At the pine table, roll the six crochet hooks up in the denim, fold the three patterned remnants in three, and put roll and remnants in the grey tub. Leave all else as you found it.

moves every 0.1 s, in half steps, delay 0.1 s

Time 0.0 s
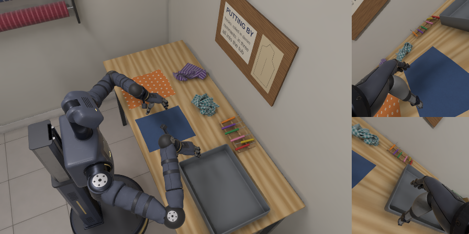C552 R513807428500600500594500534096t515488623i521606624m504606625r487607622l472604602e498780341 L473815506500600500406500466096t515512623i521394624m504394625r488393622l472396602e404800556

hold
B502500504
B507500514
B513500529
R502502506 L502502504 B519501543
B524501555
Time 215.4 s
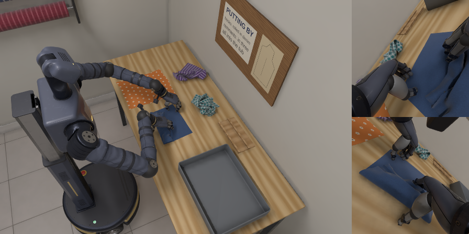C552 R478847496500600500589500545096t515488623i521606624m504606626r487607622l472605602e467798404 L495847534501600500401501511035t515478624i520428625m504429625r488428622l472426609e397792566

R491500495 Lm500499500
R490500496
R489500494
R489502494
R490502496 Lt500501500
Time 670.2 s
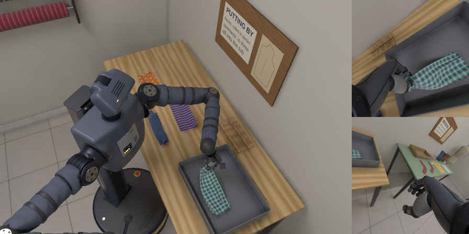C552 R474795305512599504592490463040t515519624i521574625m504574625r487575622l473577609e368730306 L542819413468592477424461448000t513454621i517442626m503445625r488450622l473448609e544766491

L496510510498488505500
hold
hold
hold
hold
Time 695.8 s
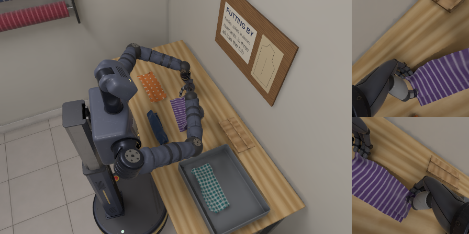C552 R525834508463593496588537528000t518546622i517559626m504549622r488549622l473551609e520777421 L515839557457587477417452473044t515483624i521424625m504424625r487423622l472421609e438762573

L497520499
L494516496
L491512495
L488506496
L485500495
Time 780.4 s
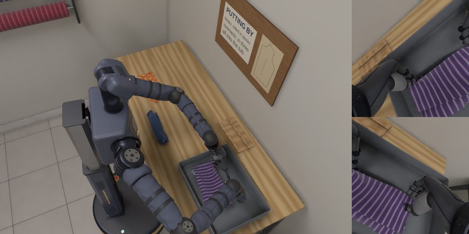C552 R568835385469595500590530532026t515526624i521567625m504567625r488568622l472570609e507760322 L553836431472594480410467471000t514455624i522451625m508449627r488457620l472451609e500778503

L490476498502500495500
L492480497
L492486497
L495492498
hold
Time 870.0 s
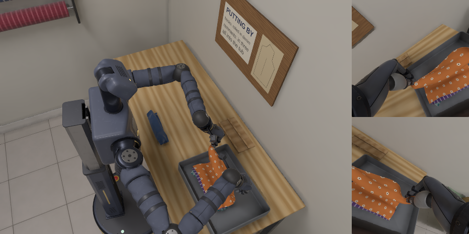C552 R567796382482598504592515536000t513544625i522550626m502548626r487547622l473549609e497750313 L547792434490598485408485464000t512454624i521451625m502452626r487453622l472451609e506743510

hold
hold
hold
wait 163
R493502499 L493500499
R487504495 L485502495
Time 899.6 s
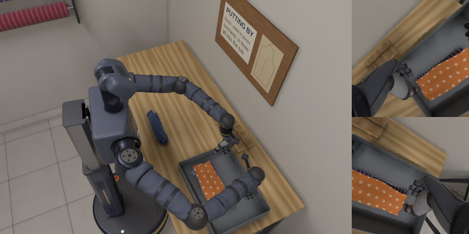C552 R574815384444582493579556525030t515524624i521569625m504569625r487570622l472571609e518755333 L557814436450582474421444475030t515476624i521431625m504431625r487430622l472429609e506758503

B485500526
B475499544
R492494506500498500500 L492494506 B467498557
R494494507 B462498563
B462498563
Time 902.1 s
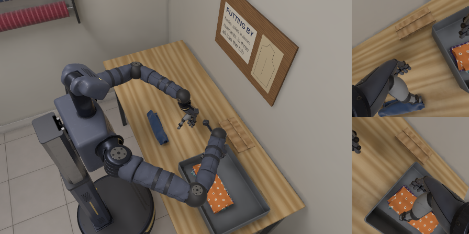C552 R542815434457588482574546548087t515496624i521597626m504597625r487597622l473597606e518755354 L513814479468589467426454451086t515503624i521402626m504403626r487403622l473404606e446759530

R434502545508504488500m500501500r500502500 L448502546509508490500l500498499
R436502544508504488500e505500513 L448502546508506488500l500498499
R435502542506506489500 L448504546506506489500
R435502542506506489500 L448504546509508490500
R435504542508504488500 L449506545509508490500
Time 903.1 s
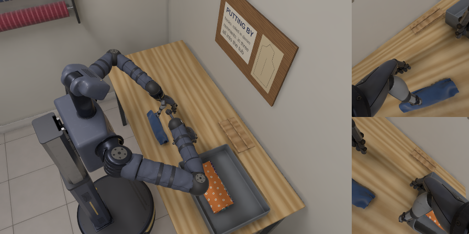C552 R508817458478598497587520546090t515494624i521599625m504599625r488600622l472600605e521761368 L485818504486598484412480457090t515505624i521401625m504400626r488400622l473401605e413759555

R437524541505504487500 L451524542506508489500
R439528541505504487500 L451528542506508489500
R439530541505504487500e489534583 L451530542506508489500
R439534541505504487500e484534585 L452532542508506488500
R443534539504504488500 L454534541506506489500
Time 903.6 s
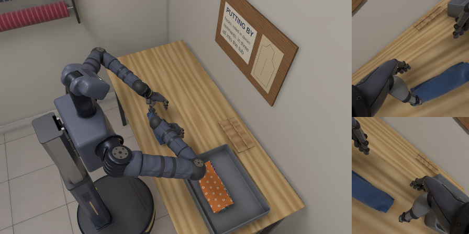C552 R492824469491600503590507543090t515494624i521599625m504599625r488600622l472600605e521770388 L472825516496599491407492463090t515505624i521401625m504400626r488400622l473401605e391760561

R453528533502504490500 L462528533504506490500
R466522523503502492500 L472520522503504492500
R482512510 L487510510
L497504503
hold
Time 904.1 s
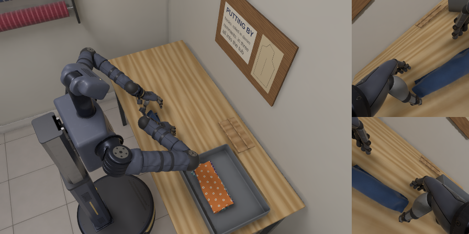C552 R483830476498600505591500541090t515494624i521599625m504599625r488600622l472600605e516778403 L465830523502600494406500466090t515505624i521401625m504400626r488400622l473401605e376761561

hold
R498508501 L497508499
R497520499 L494520496
R497532497 L493532494
R496538495 L493538494
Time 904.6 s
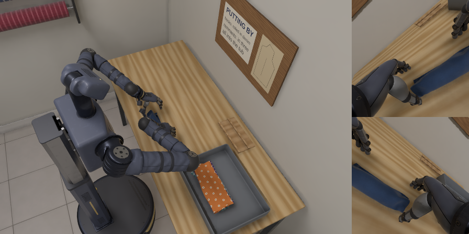C552 R482833476498600505591500541090t515494624i521599625m504599625r488600622l472600605e515779403 L464833522502600494406500466090t515505624i521401625m504400626r488400622l473401605e376762561

R497536497e493514499 L494536496
R497532499e496508500 L497532497
R497528499e496510500 L497528499
R499526498e495512498 L498526501e506506500
R500524500e495510498 L500524500
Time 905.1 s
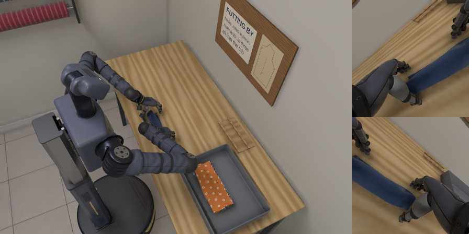C552 R482842475498600505591500541090t515494624i521599625m504599625r488600622l472600605e514783402 L463842522502600494406500466090t515505624i521401625m504400626r488400622l473401605e376766560

R500520500e496506500 L502520499
R500514500 L500516500
R500508500 L500508500
R500504500 L500502500
hold
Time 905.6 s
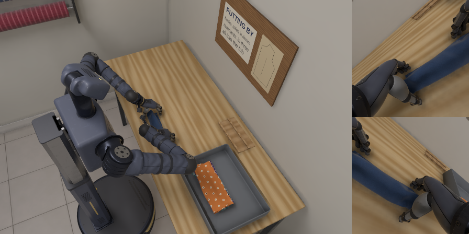C552 R482847475498600505591500541090t515494624i521599625m504599625r488600622l472600605e513785402 L463847521502600494406500466090t515505624i521401625m504400626r488400622l473401605e378768559

hold
Rt500504500i500496500m500496500r500496500 Lt500495500i500504500m500504500r500504500l500514504
Rt500505500i500495500m500495500r500495500l500499501 Li500505500r500505500l500516504
Rt500504500i500495500m500495500r500495500 Lt500495500i500504500m500505500r500505500l500513503
Rt500504500i500495500m500495500r500495500l500498501 Lt500495500i500504500m500505500r500505500l500508501
Rt500504500i500495500m500495500r500495500l500495502 Lt499495500i500504500m500505500r500505500l500506500
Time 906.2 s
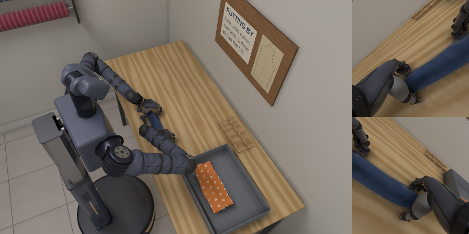C552 R482847475498600505591500541080t515499625i521594625m504594625r488595622l472598605e513785402 L463847522502600494406500466080t516500624i521406626m504405625r488405622l473416609e378768559

Rt500504500i500495500m500495500r500495500l500495502 Lt500495500i500504500m500505500r500505500l500505500
Rt500504500i500495500m500495500r500495500l500495502 Lt500495500i500504500m500505500r500505500l500505500
Rt500504500i500495500m500495500r500495500l500494501 Lt500495500i500505500m500505500r500505500l500506500
Rt500504500i500495500m500495500r500495500l499496500 Lt500495500i500505500m500505500r500505500l500505500
Rt500504500i500495500m500495500r500495500l499498500 Lt500495500i500505500m500505500r500505500l500505500
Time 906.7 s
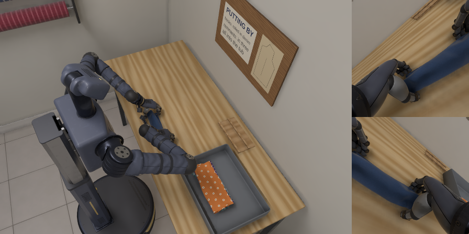C552 R482847475498600505591500541066t515505625i521585625m504586625r488587622l473588609e513785402 L463847522502600494406500466065t515493624i521412625m504413625r488413621l472426609e378768559

Rt500504500i500495500m500495500r500495500l499501499 Lt500495500i500505500m500505500r500505500l500505500
Rt500504500i500495500m500495500r500495500l499503498 Lt500496500i500505500m500505500r500505500l500505500
Rt500504500i500495500m500495500r500495500l499503498 Lt500496500i500505500m500505500r500505500l500505500
Rt500504500i500495500m500495500r500495500l499508498 Lt500496500i500505500m500505500r500505500l500505500
Rt500504500i500495500m500495500r500495500 Lt500495500i500505500m500505500r500505500l500505500
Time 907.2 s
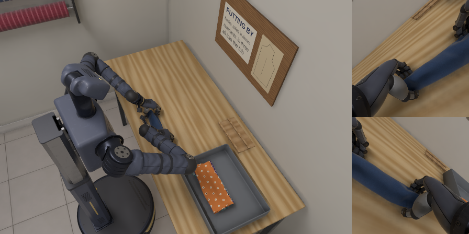C552 R482847475498600505591500541051t515512625i521577625m504578625r488578622l473583611e513785402 L463847522502600494406500466049t515485624i521421626m504422626r488422622l472434609e378768559

Rt500505500i500495500m500495500r500495500 Lt500495500i500505500m500505500r500505500l500505500
Rt500505500i500495500m500495500r500495500 Lt500495500i500505500m500506500r500505500l500505500
Rt500505500i500495500m500495500r500495500 Lt500495500i500505500m500506500r500505500l500505500
Rt500505500i500495500m500495500r500495500 Lt500495500i500505500m500506500r500505500l500505500
Rt500505500i500495500m500495500r500495500 Lt500495500i500506500m500506500r500505500l500505500
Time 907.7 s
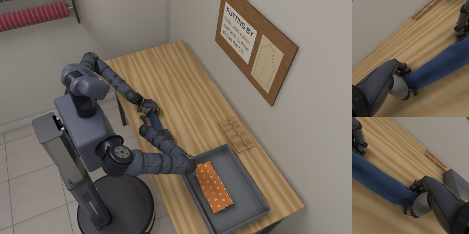C552 R482847475498600505591500541037t515518625i521569625m504570625r488571622l472590609e513785402 L463847522502600494406500466035t515479624i521428626m504430626r488429622l472442609e378768559

Rt500505500i500495500m500495500r500495500 Lt500495500i500506500m500506500r500505500l500505500
Rt500505500i500494500m500495500r500495500 Lt500495500i500506500m500506500r500505500l501505500
Rt500505500i500494500m500494500r500495500 Lt500495500i500506500m500506500r500505500l501505500
Rt500505500i500494500m500494500r500495500 Lt500494500i500506500m500506500r500505500
Rt500505500i500494500m500494500r500495500 Lt500494500i500506500m500506500r500505500
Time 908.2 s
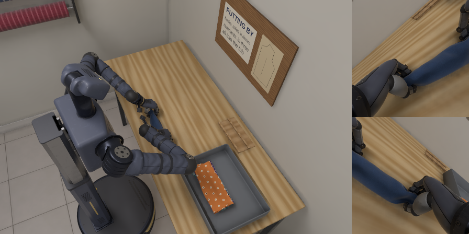C552 R482847475498600505591500541020t515526625i521560626m504561626r488562622l472590609e513785402 L463847522502600494406500466016t515471625i521438626m504440626r488438622l473450609e378768559

Rt500505500i500494500m500494500r500495500 Lt500494500i500506500m500506500r500505500
Rt499505500i500493500m500494500r500495500 Lt499494500i500507500m500506500r500505500
Rt499506499i500493499m500494499r500495500 Lt499494499i500507499m500506499r500505500
Rt500506499i500492498m500494499r500495500 Lt500493499i500508498m500507499r500505500
Rt500506499m500494499r500495500 Lt500493499i500508498r500505500
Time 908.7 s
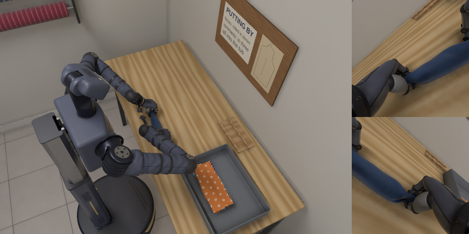C552 R482846475498600505591500541007t515531625i522553626m504554626r488555622l472590609e513785402 L463847522502600494406500466003t515464625i521446626m504448626r488445622l473452609e378768559

Rt500504499m500494499r500495500 Lt501491497i499505498m500503498r500507500
Rt501515496i498491497m500496498r500495500 Lt502477491i498513495m501507496r500505500
Rt503528489i497484493m501493495l501499500 Lt504464483i498520491m501511494
Rt504538483i497479490m501490494 Lt505462481i498523490m502512494
Rt504537483i496479490l500498500
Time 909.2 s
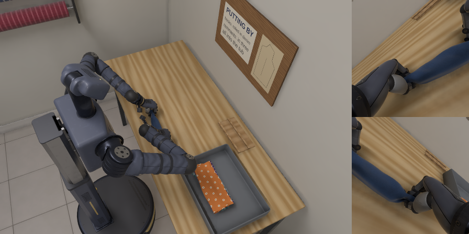C552 R482846475498600505591500541003t516533625i523550626m504551626r488547622l472590609e513785402 L463846521502600494406500466000t515463625i520447626m502450626r488453622l473452609e378768559

Rl500498501
Rt504536482i497479489m501488494l500498501
hold
Rt505537482l500501500
hold
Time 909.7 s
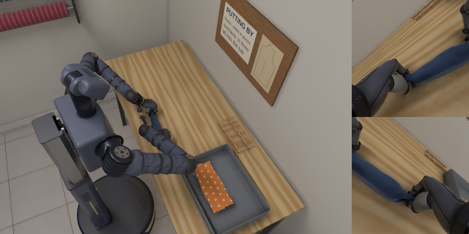C552 R482846475498600505591500541001t515534625i521550626m501550626r488547622l473587610e513785402 L463846521502600494406500466000t515463625i521448626m506450626r488453622l473452609e378767559

hold
hold
hold
hold
hold
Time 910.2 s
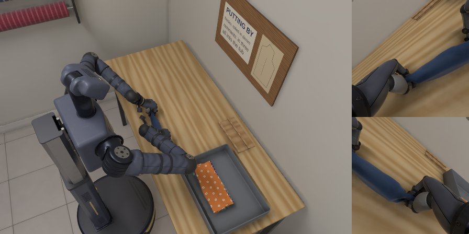C552 R482846475498600505591500541001t515534625i521550626m501550626r488547622l472588610e513785402 L463846521502600494406500466000t515463625i521448626m506450626r488453622l473452609e378767559

hold
hold
hold
hold
hold
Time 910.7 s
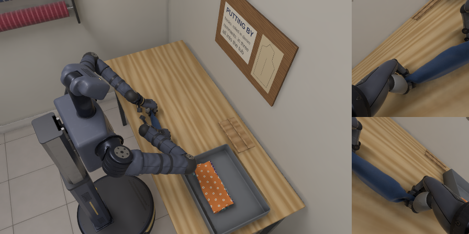C552 R482846475498600505591500541001t515534625i521550626m501550626r488547622l472588610e513785402 L463846521502600494406500466000t515463625i521448626m506450626r488453622l473452609e378767559

hold
hold
hold
hold
hold
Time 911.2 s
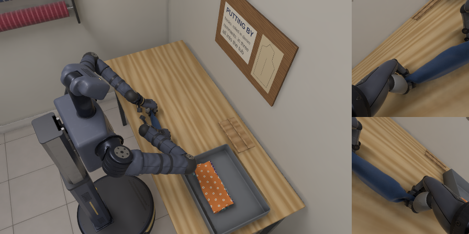C552 R482846475498600505591500541001t515534625i521550626m501550626r488547622l472588610e513785402 L463846521502600494406500466000t515463625i521448626m506450626r488453622l473452609e378767559

hold
hold
hold
hold
hold
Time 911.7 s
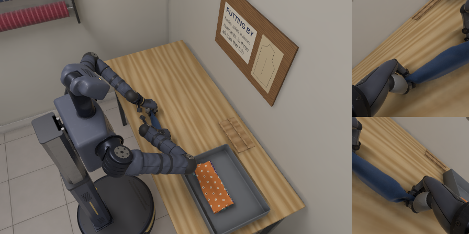C552 R482846475498600505591500541001t515534625i521550626m501550626r488547622l472588610e513785402 L463846521502600494406500466000t515463625i521448626m506450626r488453622l473452609e378767559

hold
hold
hold
hold
hold
hold
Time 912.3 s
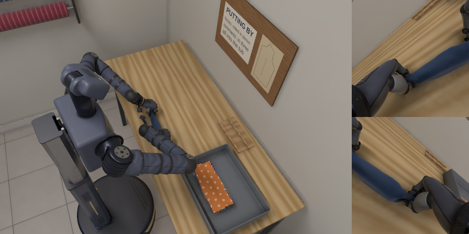C552 R482846475498600505591500541001t515534625i521550626m501550626r488547622l472588610e513785402 L463846521502600494406500466000t515463625i521448626m506450626r488453622l473452609e378767559

hold
hold
hold
hold
hold
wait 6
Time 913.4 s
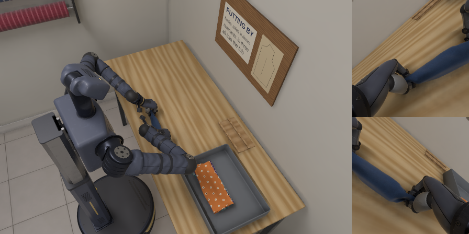C552 R482846475498600505591500541001t515534625i521550626m501550626r488547622l472588610e513785402 L463846521502600494406500466000t515463625i521448626m506450626r488453622l473452609e378767559

hold
hold
hold
hold
hold
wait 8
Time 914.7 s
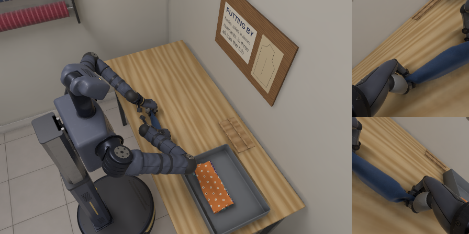C552 R482846475498600505591500541001t515534625i521550626m501550626r488547622l472588610e513785402 L463846521502600494406500466000t515463625i521448626m506450626r488453622l473452609e378767559

hold
hold
hold
hold
hold
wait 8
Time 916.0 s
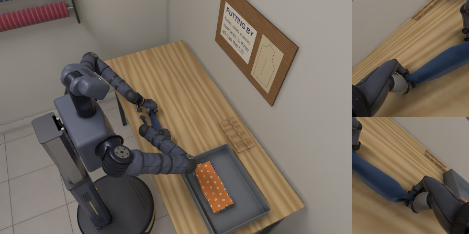C552 R482846475498600505591500541001t515534625i521550626m501550626r488547622l472588610e513785402 L463846521502600494406500466000t515463625i521448626m506450626r488453622l473452609e378767559

R500500500 L500498500
R500496500 L500496500
R500492500 L502492499
R500488500 L502488499
R500486500 L500486500
R500486500 L500486500
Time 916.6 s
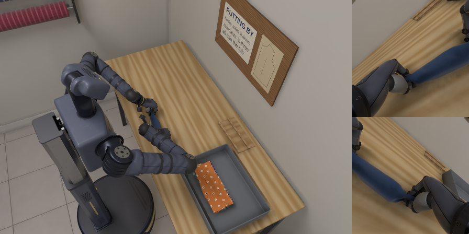C552 R482844475498600505591500541001t515534625i521550626m501550626r488547622l472588610e513784402 L464845521502600494406500466000t515463625i521448626m506450626r488453622l473452609e378767560

R500486500 L501486497
R501486502 L501486497500502500500
R501486502 L499486498
R498486501 L499486498
R498486501 L500488500
